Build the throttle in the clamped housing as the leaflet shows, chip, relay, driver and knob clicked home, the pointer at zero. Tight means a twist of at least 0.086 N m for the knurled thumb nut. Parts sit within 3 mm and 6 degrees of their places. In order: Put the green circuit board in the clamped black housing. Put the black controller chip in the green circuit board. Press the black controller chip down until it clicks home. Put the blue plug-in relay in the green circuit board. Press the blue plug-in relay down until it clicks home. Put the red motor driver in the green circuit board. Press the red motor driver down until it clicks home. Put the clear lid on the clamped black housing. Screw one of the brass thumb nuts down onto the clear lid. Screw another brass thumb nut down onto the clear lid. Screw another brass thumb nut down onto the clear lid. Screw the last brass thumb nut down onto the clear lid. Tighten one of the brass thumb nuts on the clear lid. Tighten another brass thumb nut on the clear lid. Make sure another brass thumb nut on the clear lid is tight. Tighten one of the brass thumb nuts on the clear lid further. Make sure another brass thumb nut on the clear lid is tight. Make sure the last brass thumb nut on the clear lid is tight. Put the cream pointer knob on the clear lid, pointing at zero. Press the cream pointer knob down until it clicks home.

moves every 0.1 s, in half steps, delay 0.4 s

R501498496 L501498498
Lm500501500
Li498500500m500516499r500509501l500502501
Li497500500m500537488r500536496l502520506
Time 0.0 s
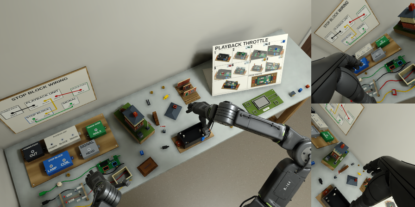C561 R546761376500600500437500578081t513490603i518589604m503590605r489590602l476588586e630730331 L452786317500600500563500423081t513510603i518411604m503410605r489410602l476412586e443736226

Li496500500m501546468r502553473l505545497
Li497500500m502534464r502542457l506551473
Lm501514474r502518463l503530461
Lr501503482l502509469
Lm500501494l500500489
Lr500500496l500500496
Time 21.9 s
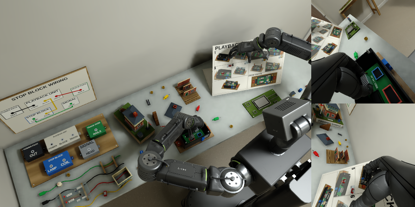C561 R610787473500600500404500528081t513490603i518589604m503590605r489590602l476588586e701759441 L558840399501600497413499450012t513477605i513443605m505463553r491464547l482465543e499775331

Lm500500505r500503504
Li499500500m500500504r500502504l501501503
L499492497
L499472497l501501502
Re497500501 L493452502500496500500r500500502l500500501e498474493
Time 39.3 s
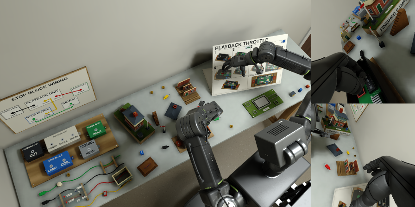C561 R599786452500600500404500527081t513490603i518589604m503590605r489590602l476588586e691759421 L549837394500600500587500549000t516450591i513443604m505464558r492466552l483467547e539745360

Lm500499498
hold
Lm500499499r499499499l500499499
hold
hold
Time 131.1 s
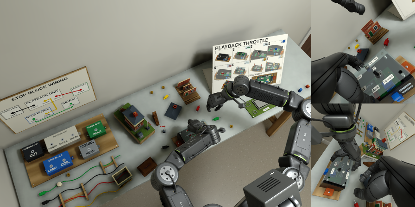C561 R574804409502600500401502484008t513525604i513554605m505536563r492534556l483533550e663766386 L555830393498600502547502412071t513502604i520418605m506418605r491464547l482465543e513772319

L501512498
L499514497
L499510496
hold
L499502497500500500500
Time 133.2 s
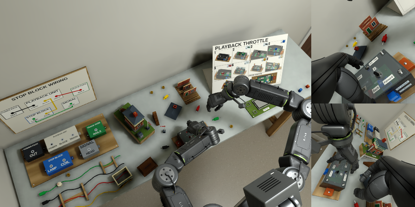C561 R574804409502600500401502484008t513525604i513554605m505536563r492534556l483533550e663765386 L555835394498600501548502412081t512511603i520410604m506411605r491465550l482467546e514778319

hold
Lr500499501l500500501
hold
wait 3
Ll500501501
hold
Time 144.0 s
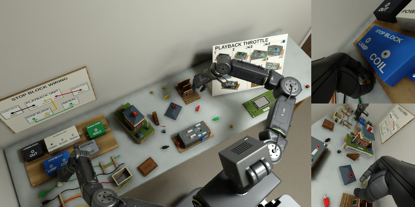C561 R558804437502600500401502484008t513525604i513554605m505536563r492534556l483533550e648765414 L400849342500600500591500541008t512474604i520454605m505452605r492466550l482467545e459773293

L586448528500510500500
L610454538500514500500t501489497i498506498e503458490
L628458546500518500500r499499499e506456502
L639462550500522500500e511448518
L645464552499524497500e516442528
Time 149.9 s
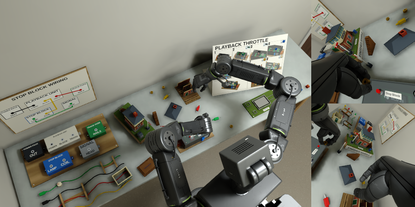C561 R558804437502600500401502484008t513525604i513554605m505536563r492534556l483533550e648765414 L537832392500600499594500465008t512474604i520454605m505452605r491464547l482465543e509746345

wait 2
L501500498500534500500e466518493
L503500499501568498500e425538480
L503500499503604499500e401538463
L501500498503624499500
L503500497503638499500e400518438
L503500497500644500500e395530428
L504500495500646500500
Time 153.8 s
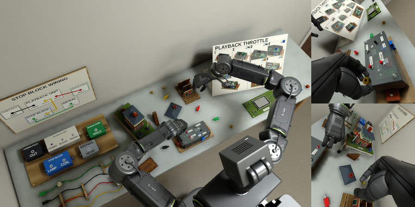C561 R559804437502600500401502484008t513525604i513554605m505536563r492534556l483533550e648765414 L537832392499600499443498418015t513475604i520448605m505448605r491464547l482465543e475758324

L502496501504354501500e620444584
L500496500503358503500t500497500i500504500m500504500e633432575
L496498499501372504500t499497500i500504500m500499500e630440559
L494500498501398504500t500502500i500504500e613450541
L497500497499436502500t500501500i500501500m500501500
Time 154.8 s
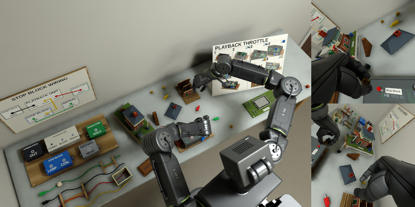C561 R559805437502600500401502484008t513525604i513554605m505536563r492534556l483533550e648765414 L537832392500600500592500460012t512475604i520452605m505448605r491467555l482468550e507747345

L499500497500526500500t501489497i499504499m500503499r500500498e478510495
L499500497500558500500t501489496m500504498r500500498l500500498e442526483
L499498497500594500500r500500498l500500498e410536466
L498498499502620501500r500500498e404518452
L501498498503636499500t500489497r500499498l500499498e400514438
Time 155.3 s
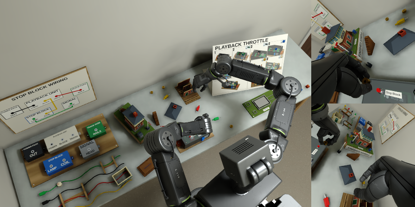C561 R559804437502600500401502484008t513525604i513554605m505536563r492534556l483533550e648765414 L537832392500600500593499464009t513473604i520452605m505450605r492467552l483468548e508747345

L503498499503644499500e395526428
L501498496502646501500e400534425
L501498496502646501500
L501498496503630499500t498489496r500499499l500499499
L501498496503608497500
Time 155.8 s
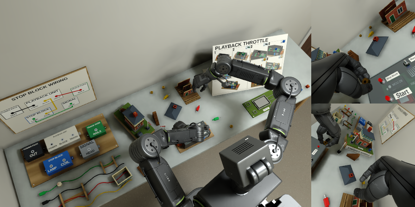C561 R558804437502600500401502484008t513525604i513554605m505536563r492534556l483533550e648765414 L537832392500600499561499421009t514473604i519453605m506451604r492467550l482467545e492751338

L500498500503590497500e502478492
L499498502505582497500e476544490
L501496503505588497500t500490497r500499499l500499500e451626484
L500498500503602497500
L499498497501618498500i500502499m499502499
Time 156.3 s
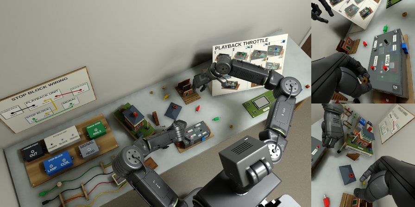C561 R558804437502600500401502484008t513525604i513554605m505536563r492534556l483533550e648765414 L537832392499600498466497406008t513472604i519452605m506450605r492465548l482466543e480751327

L499498497499632497500i500503499
L501498496499632496500e549564556
L503498497499622496500t498490497i499505498m500503499e563526565
L503498497499594496500
L503496497501556498500
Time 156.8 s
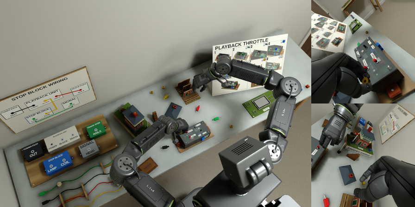C561 R558804436502600500401502484008t513525604i513554605m505536563r492534556l483533550e648765414 L537832392498600499411498455009t513472604i520451605m505451604r492464547l482465543e474769326

L503498497501526498500t498491497m500502499e517524512
L501496496t499496499i500502500m500501500
L501496498500502500500t500499500i500499500m500499500
L499496497499478502500t500501500i500498500
L499496497499446502500t500501500i500498500m500498500
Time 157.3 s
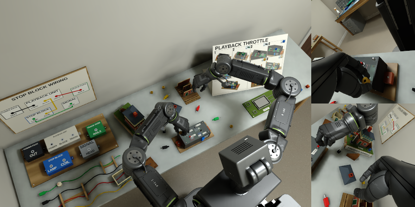C561 R558804437502600500401502484008t513525604i513554605m505536563r492534556l483533550e648766414 L537832392500600500404500530008t513472604i520452605m505451604r492464547l481465543e484777336

L497496497500408500500t500502500i500498500m500497500
L497498497500382500500i500498500
Re497500501 L497498495501374498500t500500499e448446441
L501496496503376497500
L503496497503384497500
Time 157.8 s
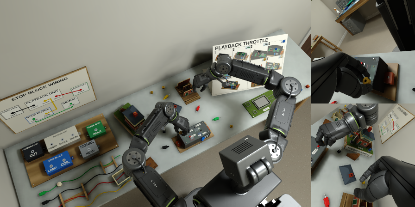C561 R559805437502600500401502484008t513525604i513554605m505536563r492534556l483533550e648766414 L537832392500600500404500527011t513474605i520450605m505450604r492464547l481465543e482779334

L504496495503392497500e514392496
L502496492501398496500
L502498492501396496500t500501501i500499500r500500501l500500501
L501498496501382498500m500499500r500503503l501502504e517514525
L502496501503368499500r500502505
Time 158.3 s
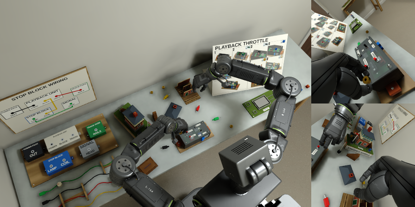C561 R558804437502600500401502484008t513525604i513554605m505536563r492534556l483533550e648766414 L536832392498600499420498440015t513474604i520447605m505447604r492464547l481465543e473767324

L501494503504358499500e557518565
L503494503504354501500t500496500i499503500m501503501r500500505l500501504e593470581
L502496501504352501500t500495500i499504500e617444585
L500496500503356503500t499495500i500504500m500504500e633432577
L496498499501370504500t499495500i500504500m500500499e632436560
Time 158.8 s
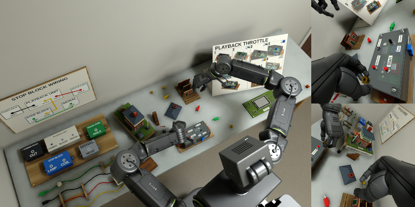C561 R558804437502600500401502484008t513525604i513554605m505536563r492534556l483533550e648766414 L537832391500600497488497401017t513475604i520446605m505446605r492466550l482466546e477760327

L494500498501394504500t500500499e617446542
L496500499501432503500t502494498i499501499m500503499
Lt503489497i499502499m500506499r500499498l500500498
Lt503486495i499503498m499506498r500500497l501500498
Lt503486496
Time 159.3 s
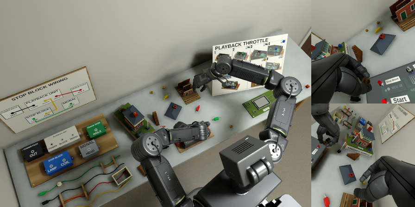C561 R559804437502600500401502484008t513525604i513554605m505536563r492534556l483533550e648765414 L537832392502600500573498432011t512472605i520450605m505448606r492467555l482467550e499751342

Lr500500498l501499498
Li499504499r500500498
L496498499498524499500r500500498l500500498e480510496
L496500499498556499500r500500498l500500498e444524484
L498500499500592500500e409538468
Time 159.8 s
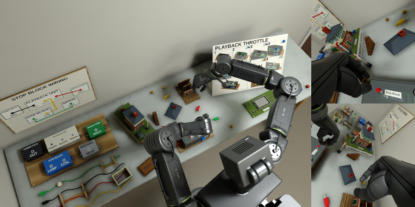C561 R558804437502600500401502484008t513525604i513554605m505536563r492534556l483533550e648765414 L537832392500600501593500464009t512472605i520451605m505451605r492466553l483467548e508747345

L498498499500618500500t501487496r500500498l500500498
L498498499502636501500
L500498500502644501500e397522428
L501498498502646501500t498486496i500503499m501501500r499499499l500499499e402532426
L501500498502646501500
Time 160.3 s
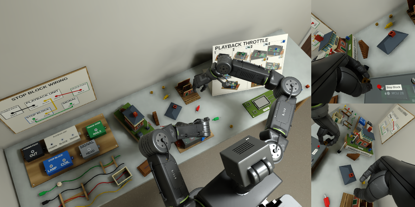C561 R559804437502600500401502484008t513525604i513554605m505536563r492534556l483533550e648765414 L537832392500600499581499442008t514472605i519451605m504452604r492466550l482467545e501750343

L501500498503632499500
L501498498503610497500m500503499r500499499l500499499
L501498503503592497500e502476492
L501498504505582497500t498489496i499505499m500505498r500499499e478538491
L503498503505588497500e454620487
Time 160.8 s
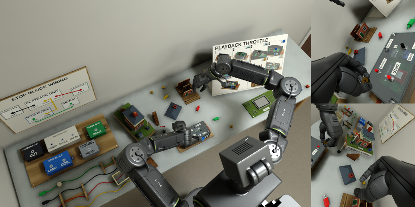C561 R558804436502600500401502484008t513525604i513554605m505536563r492534556l483533550e648765414 L537832392500600498505498400008t514472605i519451605m505451604r492466548l482466544e481754329

L502498501503602497500
L499498497501616496500t499486495i500502499m500502499r500499500
L501498498501630496500
L503498497501634496500e546574553
L503498497499626496500t498488496i499505498e562534562
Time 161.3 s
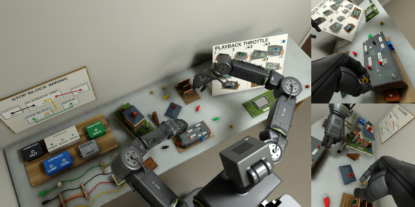C561 R559804436502600500401502484008t513525604i513554605m505536563r492534556l483533550e648765414 L537832392498600499431498428008t513473605i520452605m505452604r492465547l482465543e477756326

L503498497499600496500e558508555
L503498497499562496500e539510534
Li499504499e520524515
Lt500494498i499502499m500502499
L501498498t500499500i500499500m500499500
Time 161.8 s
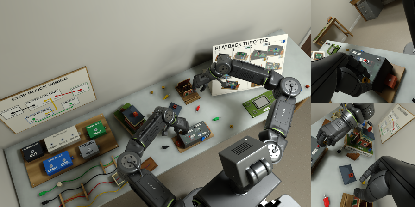C561 R558805437502600500401502484008t513525604i513554605m505536563r492534556l483533550e648766414 L537832392498600500400498507008t513471604i520451605m505451605r492464547l482465543e480777332

L501496498502480501500t500501500
L499496497502450501500t500501500i500498500m500498500
L497496497502412501500t500501499i500498500m500497500
L497498497500384500500t500502499i500497500m500496500
Re497502501 L499498496501374498500e446450440
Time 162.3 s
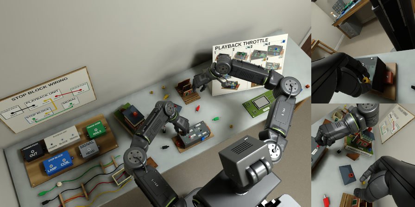C561 R558804437502600500401502484008t513525604i513554605m505536563r492534556l483533550e648765414 L537832392500600499406500533009t512472605i520451605m505451605r492464547l482465543e485779336

L501496496503376497500
L501496496503384497500r500501501l500500501
L504494495503392497500e511390493
L504496493501398496500r500501502
L504498493501396496500r500501503l501502504
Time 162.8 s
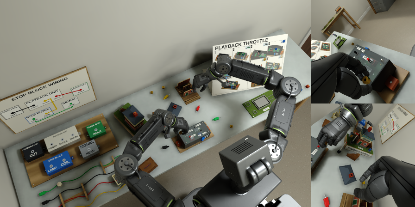C561 R558804437502600500401502484008t513525604i513554605m505536563r492534556l483533550e648765414 L536832392498600499404498473016t512475604i521447605m505446604r492464547l482465543e475775327

L501498496501384496500m500500501l500501503e516512522
L499496502503368499500r500502503
L501494503504358499500i499499500r500501503l500500501e550518560
L501494503504354501500t500498500i499502500m500503500r500500505l501501504e590476580
L502496501504354501500t500497501i500504501m500505500e616446584
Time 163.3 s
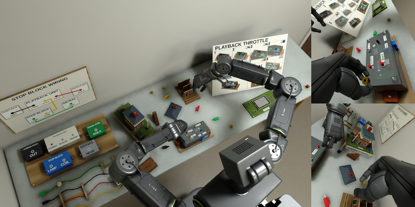C561 R559805437502600500401502484008t513525604i513554605m505536563r492534556l483533550e648766414 L537832391498600499446498416017t512476604i521446605m505446604r492465548l482465544e475758324

L500496500503356503500t500497501m500505500e631430576
L496498499501370504500t500496500i500505500m500506500e633434563
L494500498501390504500t500499500i500507500m500500499e620446546
L497500497501428503500i500507500
Lt501497499i500503499m500503499
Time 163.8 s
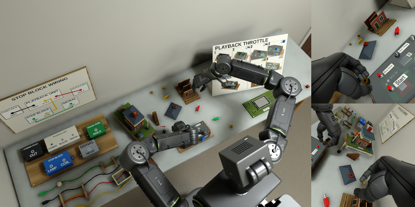C561 R558805437502600500401502484008t513525604i513554605m505536563r492534556l483533550e648766414 L537832392502600499547498412014t512474604i520448605m505448605r492466555l482467549e487757336

Lt502491498i499502498m500505499r500500499l500500499
Lt502488497i498503498m499506499r500500497l500500498
Li498504498
Lt502488496r500500497l501500498
L499500497498520499500t502487496i499506498m500505498l501499498e485504495
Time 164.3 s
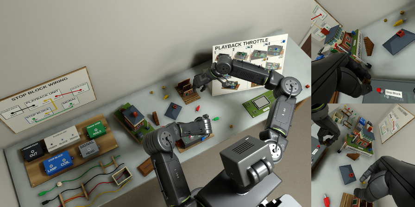C561 R559804437502600500401502484008t513525604i513554605m505536563r492534556l483533550e648766414 L537832392500600501593500463010t512474605i521454606m506450605r492466556l482467550e507747345

L499500497498550499500r500500498e450522486
L499498497500586500500r500500498l500500498e413538469
L498498499502616501500t501487496m500506497r500500498l500500498e406522454
L500498500502634501500i498506497r500500498
L501498498500642500500r500500498l500500498e400520432
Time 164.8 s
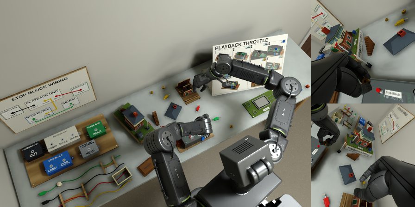C561 R559804437502600500401502484008t513525604i513554605m505536563r492534556l483533550e648766414 L537832392500600500593500463008t512473605i520453606m505451606r492466552l483467548e507747345

L501498498500644500500m500504498r500499498e397534424
L501500496501646498500
L501500496503632499500
L501500496503612497500e495460477
L501498498503592497500i499506498m500506497r499499499l500499499e508468494
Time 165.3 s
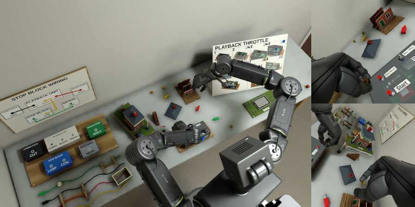C561 R558804436502600500401502484008t513525604i513554605m505536563r492534556l483533550e648766414 L537832392500600499537499407007t513473605i520454605m505453605r492466549l482467545e489751336

L500498500505580497500e484526492
L501498503505586497500e451612482
L500498500503598499500
L499498497499614497500
L499498496499628497500
